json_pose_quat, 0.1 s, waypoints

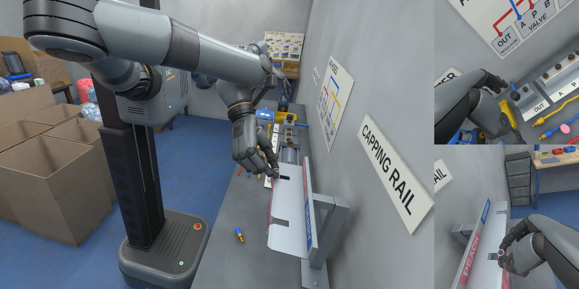R 488 -291 1055, 69 0 -73, -22 -95 -21, 1, tips 16 34 123, 25 58 125, 6 45 66, -13 42 58. L 454 376 1027, 0 0 -100, -100 0 0, 96, tips 17 13 122, 29 -106 123, 6 -107 125, -18 -107 121. Base. Camera 470 -715 1358, -22 83 -51, 96 28 3
{"right": {"position": [0.488, -0.291, 1.055], "rotation": [0.056, -0.918, 0.143, -0.366], "gripper": 0.001, "thumb": [0.016, 0.034, 0.123], "index": [0.025, 0.058, 0.125], "middle": [0.006, 0.045, 0.066], "ring": [-0.013, 0.042, 0.058]}, "left": {"position": [0.454, 0.376, 1.027], "rotation": [0.000, -0.707, 0.707, 0.000], "gripper": 0.096, "thumb": [0.017, 0.013, 0.122], "index": [0.029, -0.106, 0.123], "middle": [0.006, -0.107, 0.125], "ring": [-0.018, -0.107, 0.121]}, "base": [0.000, 0.000, 0.000]}

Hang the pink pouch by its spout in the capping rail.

{"right": {"position": [0.490, -0.291, 1.055], "gripper": 0.000, "thumb": [0.018, 0.038, 0.122], "index": [0.024, 0.054, 0.124], "middle": [0.006, 0.045, 0.065], "ring": [-0.013, 0.042, 0.059]}}
